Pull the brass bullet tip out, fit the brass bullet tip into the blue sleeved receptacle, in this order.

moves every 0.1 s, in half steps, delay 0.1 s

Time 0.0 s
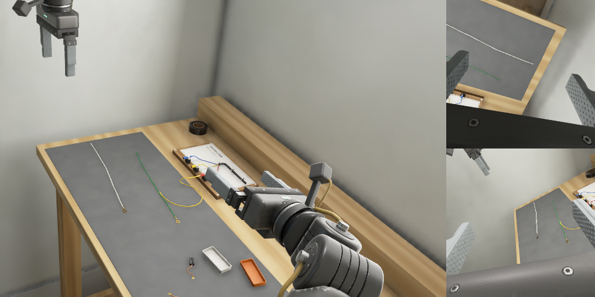C530 R523606415449507586584527547110e520629312 L422609510500600500435500576110e365541484

hold
L504500500500504500500
L510502498502510498493
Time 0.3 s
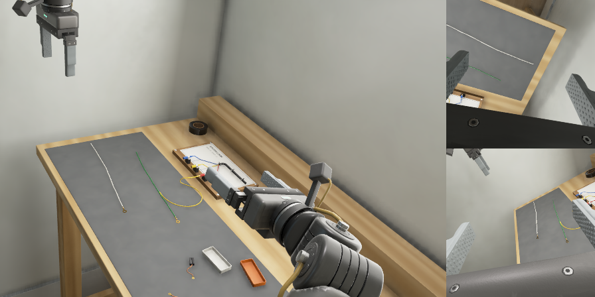C530 R523606415449507586584527547110e520629312 L422609510500600500436500577110e365541484

L518504499502518496500e502494494
L522504499504526494485
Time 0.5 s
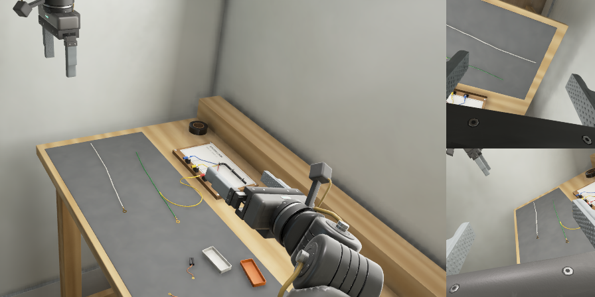C530 R523606415449507586584527547110e520629312 L424610510501600501441500580103e365541483

L530506497506536494500
L538510497508546492490
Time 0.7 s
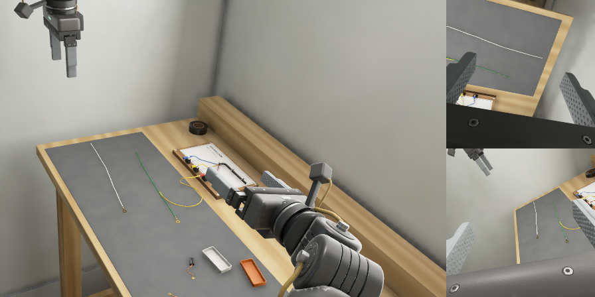C530 R523606415449507586584527547110e520629312 L427610510504600503451500587095e366540483

L546514497510554492500
L554516498512562490490
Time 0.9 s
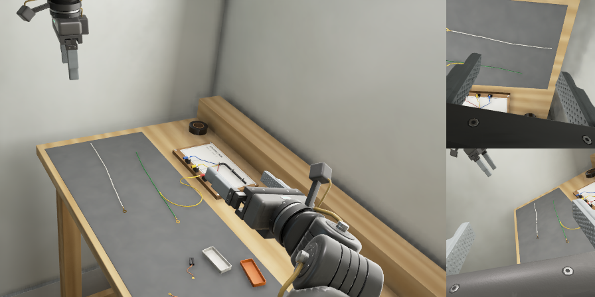C530 R523606415449507586584527547110e520629312 L432611510507600505468498595085e367541483

L560520496514566490500e520520513
L564524496516564492491e523530519
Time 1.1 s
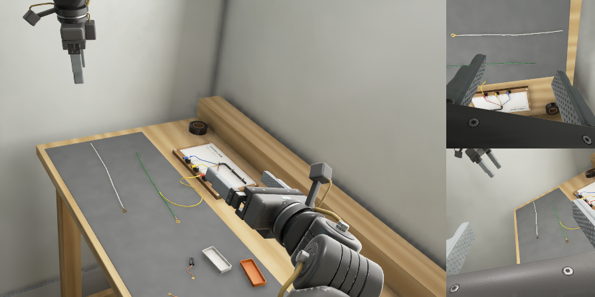C530 R523606415449507586584527547110e520629312 L438614509512599508492493599075e369542484

L566528498518564493500e528530517
L568530498518566493490e530530517
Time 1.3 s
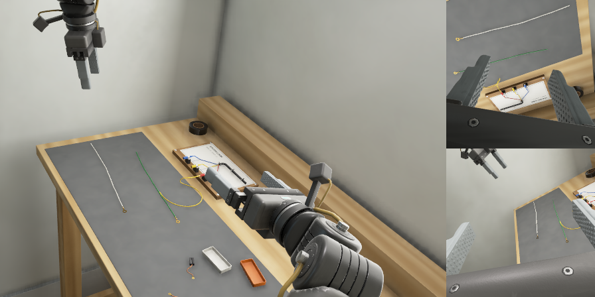C530 R523606415449507586584527547110e520629312 L445616509516598511514487598066e372546486

L566532496520566495500e530528513
L566534494522564497490e532530513
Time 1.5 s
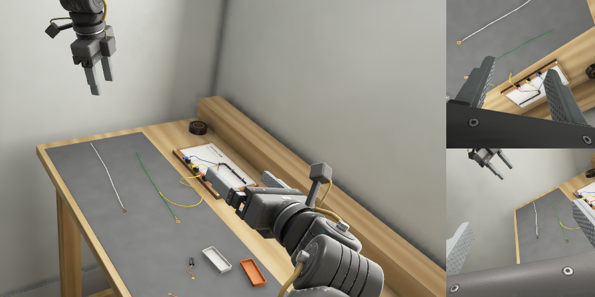C530 R523606415449507586584527547110e520629312 L452620508521597513537480591056e375549487

L564536494524564497500e532528507
L564538496526564497490
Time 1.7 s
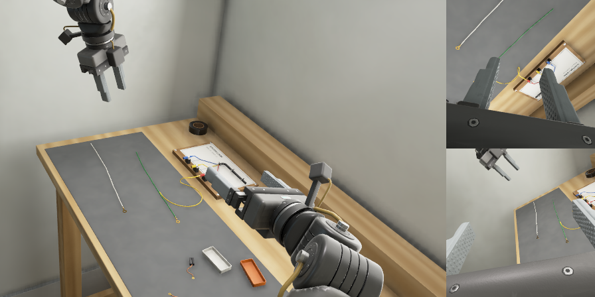C530 R523606415449507586584527547110e520629312 L459623508525596516556473578046e379551488

L560540498528562499500e532526503
L560538496528562499490e534528505
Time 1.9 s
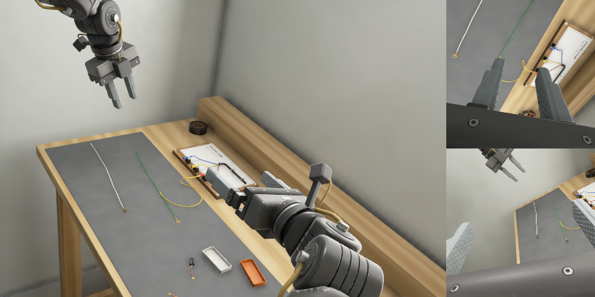C530 R523606415449507586584527547110e520629312 L465628507529594519572465560036e383554488

L560540496530562501500
L560542498532562501490e534532503
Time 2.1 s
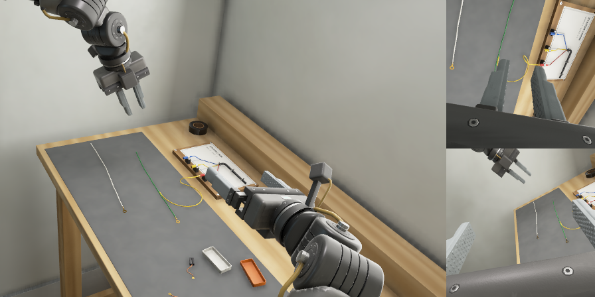C530 R523606415449507586584527547110e520629312 L471632507534592521583461539026e387557488

L558544496534560501500e534536503
L556544496534558503500
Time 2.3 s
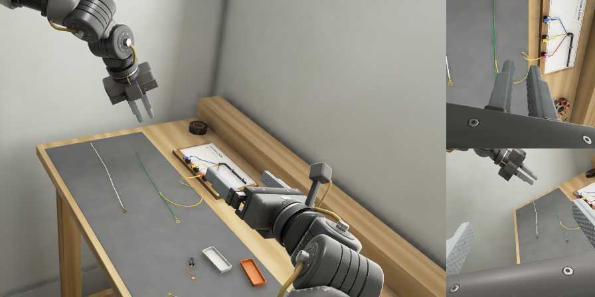C530 R523606415449507586584527547110e520629312 L478636506538589524589458515016e390561488

L556546498536558503500
L554546498538558505500e536538499
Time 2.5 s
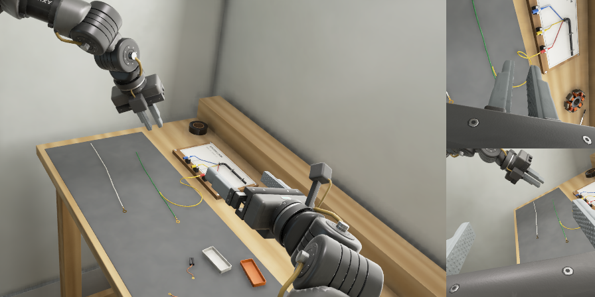C530 R523606415449507586584527547110e520629312 L484641506542587527591459491016e395564487

L552546496538556505500e534542501
L548544497540556507497e530548505
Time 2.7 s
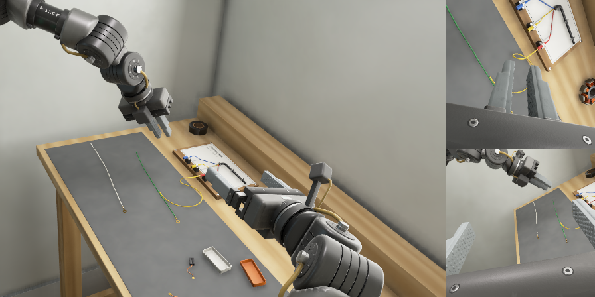C530 R523606415449507586584527547110e520629312 L489646506546584529587463468016e398568487

L544542497540554507497e526550507
L540540499538548507500e522546505
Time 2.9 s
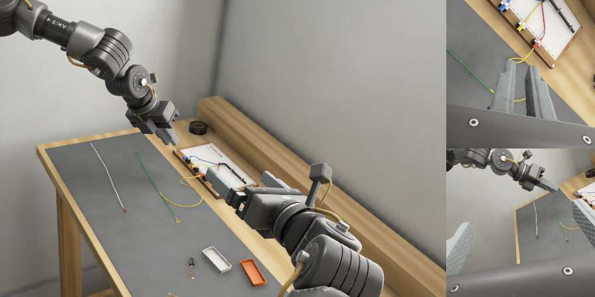C530 R523606415449507586584527547110e520629312 L494650505550581532580472446013e401573487

L534538499534542507500e520542503
L530534497530538505500e516538502
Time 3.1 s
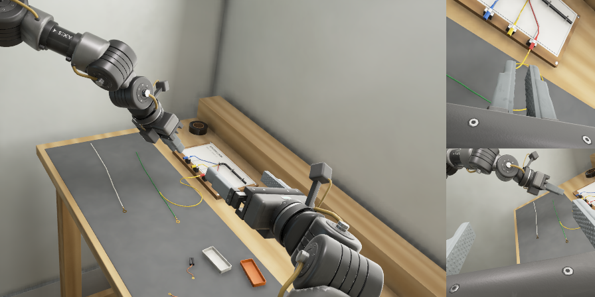C530 R523606415449507586584527547110e520629312 L498654505553578534571482432013e404578487

L526530497526532505500e514536502
L522528499524524505500e514534500
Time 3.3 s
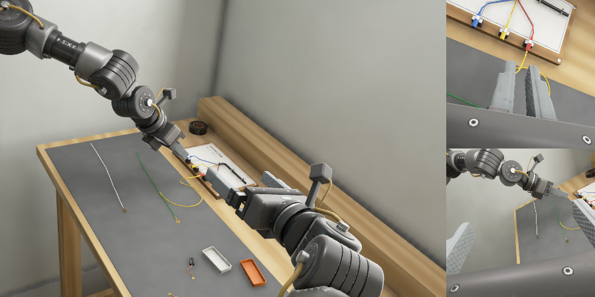C530 R523607415449507586584527547110e520629312 L501658505556576534562490422013e405581488

L516524498518518505500e514524496
L514520498512514502500e512514494
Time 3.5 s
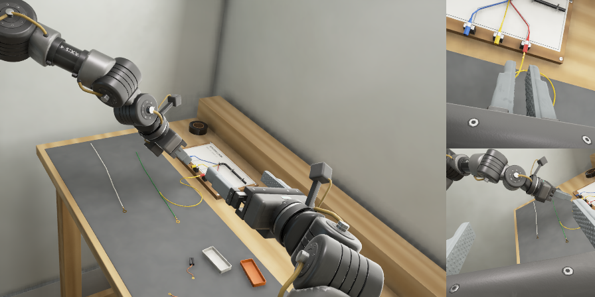C530 R523606415449507586584527547110e520629312 L502660505556574536557497418013e407584487

L510516500508508500500
L508512500
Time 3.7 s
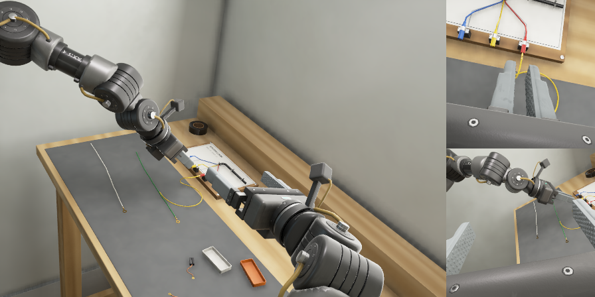C530 R523606415449507586584527547110e520629312 L504662505557573536554500416013e408585487

L504508498
L502504498
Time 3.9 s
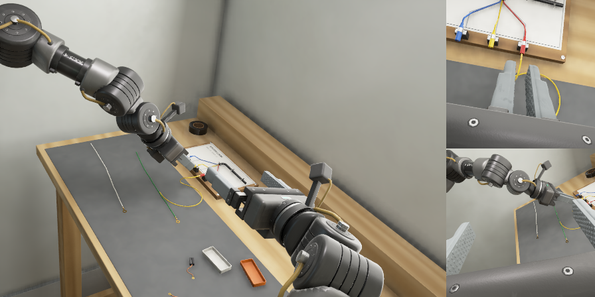C530 R523606415449507586584527547110e520629312 L504663505558573537554500416013e408586486

hold
hold
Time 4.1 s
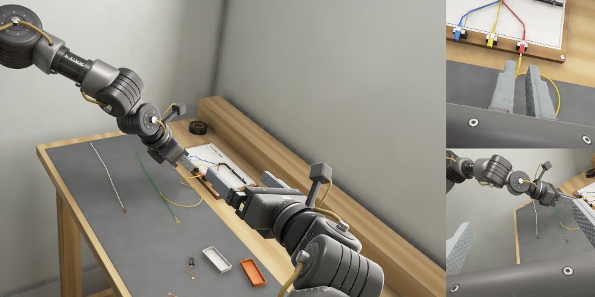C530 R523606415449507586584527547110e520629312 L504663504558573537554500416013e408586486

L502500502
L514508510
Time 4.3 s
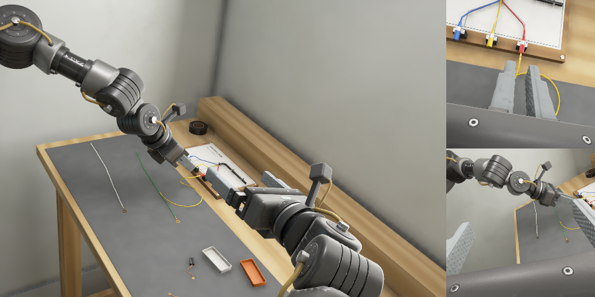C530 R523606415449507586584527547110e520629312 L504663505558573537554500416013e408586486

L528518517e522534491
L533526519500498500500e524548489
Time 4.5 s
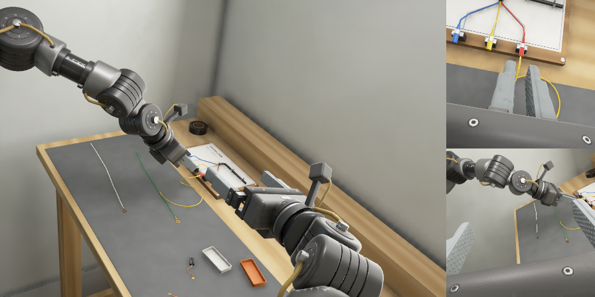C530 R523606415449507586584527547110e520629312 L507665506558573537554500416013e410589485

L528530517e524546489
L518528513500498500500
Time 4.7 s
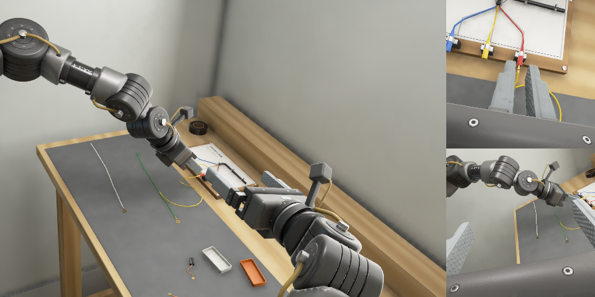C530 R523607415449507586584527547110e520629312 L510668508557573537554500416013e413594484

R498498500 L510522508
L506516504
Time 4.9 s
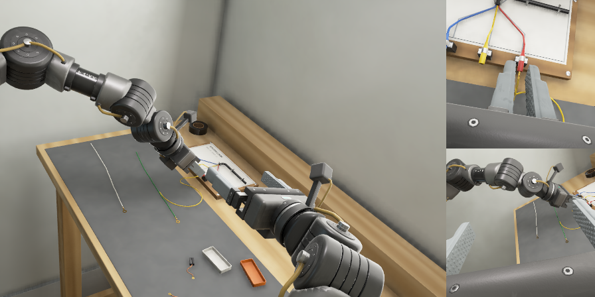C530 R523606415449507586584527547110e520629312 L512671509557573537555500416013e414597483

L502510502
hold
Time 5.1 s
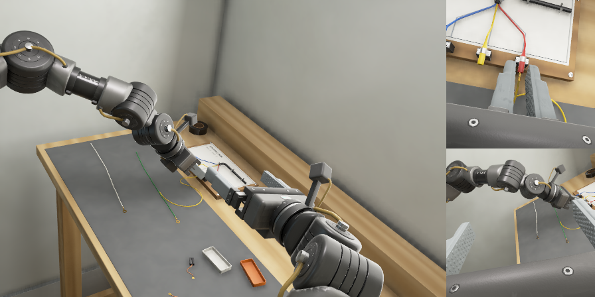C530 R523606415449507586584527547110e520629312 L512672509557573537555500416013e415598482

hold
hold
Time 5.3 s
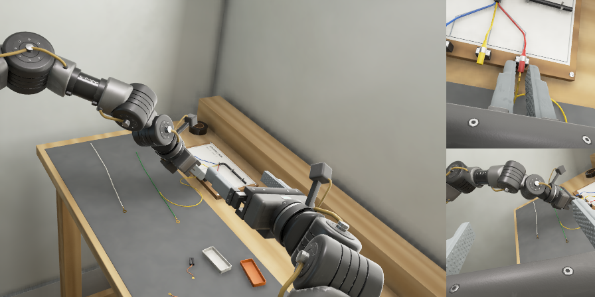C530 R523606415449507586584527547110e520629312 L512672509557573537555500416013e415598483

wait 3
L502498500500500500487
hold
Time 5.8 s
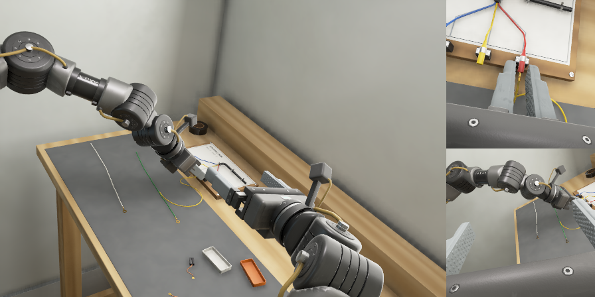C530 R523606415449507586584527547110e520629312 L512672509557573537555500416013e415598482

hold
hold
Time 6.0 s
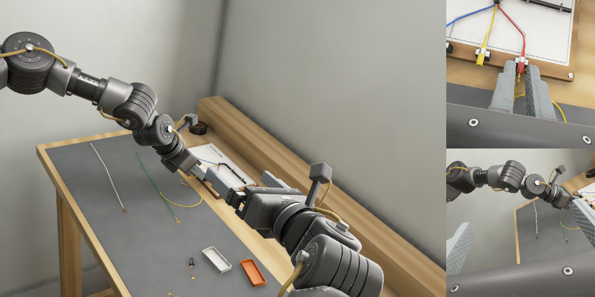C530 R523606415449507586584527547110e520629312 L512672509557573537555500416013e415598482

hold
hold
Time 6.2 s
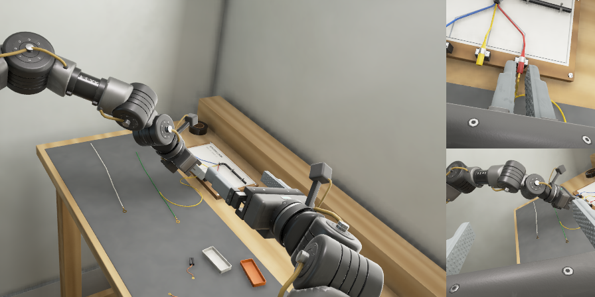C530 R523606415449507586584527547110e520629312 L512672509557573537555500416006e415598482

hold
hold
hold
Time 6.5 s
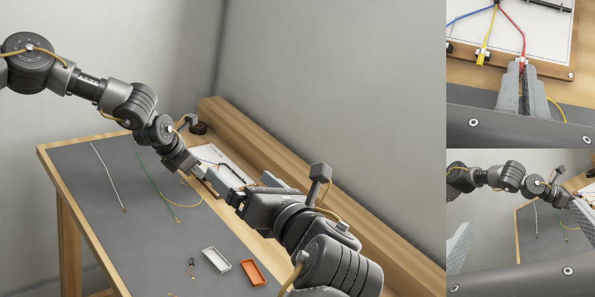C530 R523606415449507586584527547110e520629312 L512672509557573537554500416006e415598482

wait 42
L496500496
L492500494
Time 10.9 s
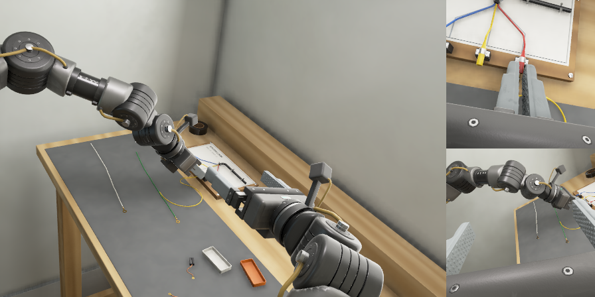C530 R523606416449507586584527547110e520629312 L512672509557573537555500416006e415598483

L488500492
L484500490
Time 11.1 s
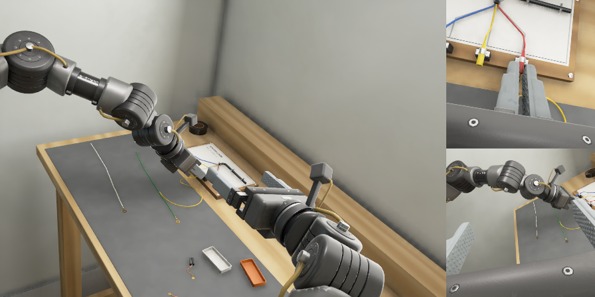C530 R524607416449507586584527547110e520629312 L512672509558573537555500416006e414597483

L480500485
L480502485
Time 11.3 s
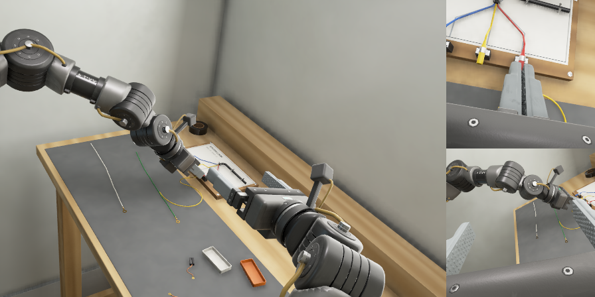C530 R524607416449507586584527547110e520629312 L511672509559572537554499416001e413597484

L480502485500498504500
L482502487
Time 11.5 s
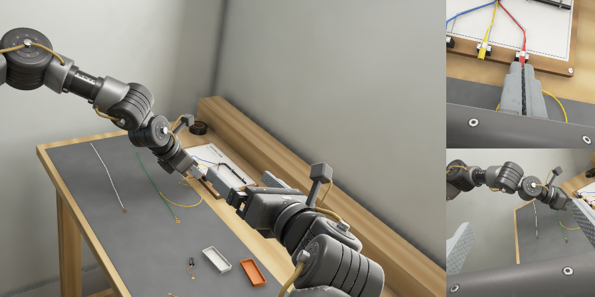C530 R523606415449507586584527547110e520629312 L509672507558573537555500416001e412596485

hold
hold
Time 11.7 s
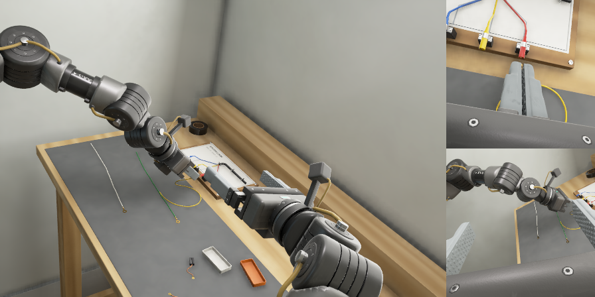C530 R523606415449507586584527547110e520629312 L508672506557573538555500416001e412596485

L500500502
hold
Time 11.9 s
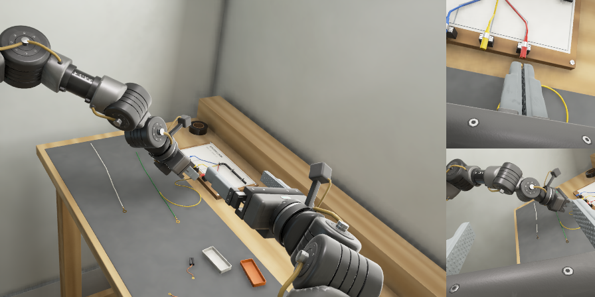C530 R523607416449507586584527547110e520629312 L508672507557573537555500416001e412596485

hold
hold
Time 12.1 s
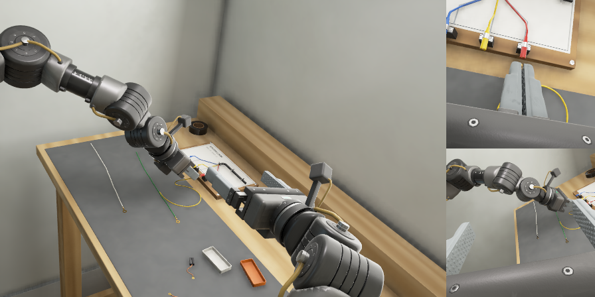C530 R523606415449507586584527547110e520629312 L508672507557573537555500416001e412596485

L490500510
L477500521
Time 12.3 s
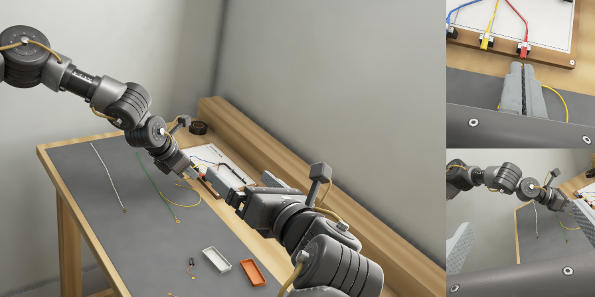C530 R523606415449507586584527547110e520629312 L508672507557573537555500416001e411596486

L463500543
L454500559
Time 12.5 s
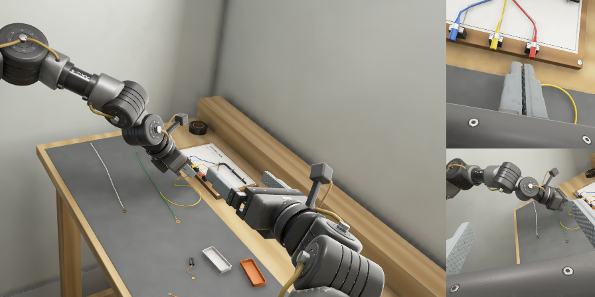C530 R523606415449507586584527547110e520629312 L504672511557573538555500417001e408595489

L456500565
L464500561
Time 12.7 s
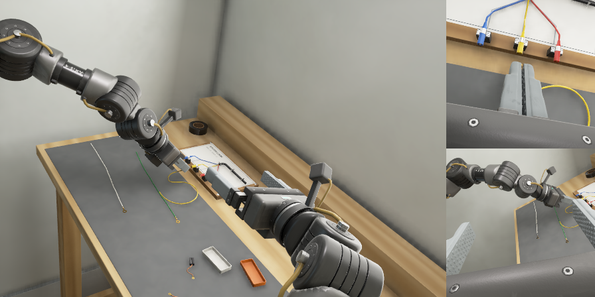C530 R523606415449507586584527547110e520629312 L500672518557573538555500417001e403595493

L477500547
L487500532
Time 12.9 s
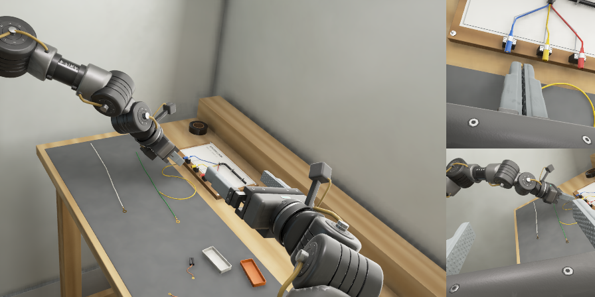C530 R523606416449507586584527547110e520629312 L497672523557573537555500416001e401595495

L495500518
hold
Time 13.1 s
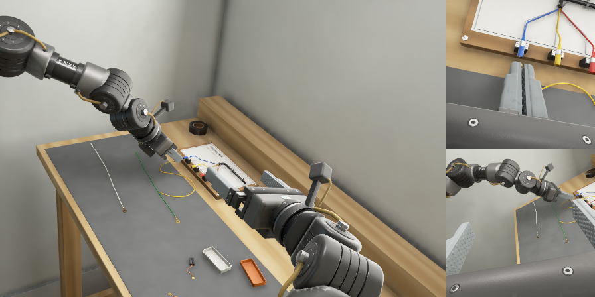C530 R523606415449507586584527547110e520629312 L496672526557573537555500416001e400596496

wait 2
L502498502
L504498504500502500500
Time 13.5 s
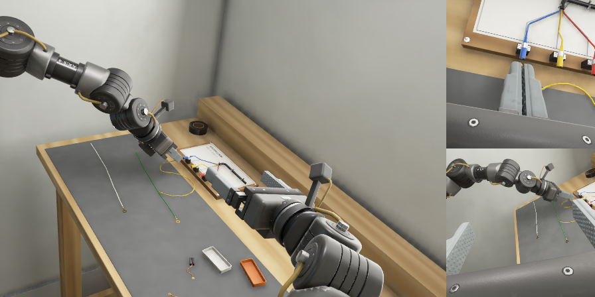C530 R523606415449507586584527547110e520629312 L496672526557573537555500416001e400596496

L506500504
L508500504
